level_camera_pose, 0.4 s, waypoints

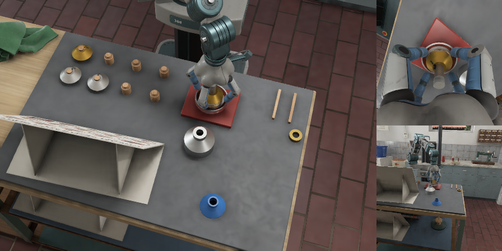R 75 1147 772, 0 100 0, -45 0 -89, 77, tips 0 -48 158, 48 0 158, 0 48 157, -48 0 157. Base. Camera 1238, 0 87 50, 100 0 0
R519787443500600500455500411077t500500500i500500500m500500500r500500500 B500500500

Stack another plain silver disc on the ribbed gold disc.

R514769443500600500455500410077t500499500r499500500
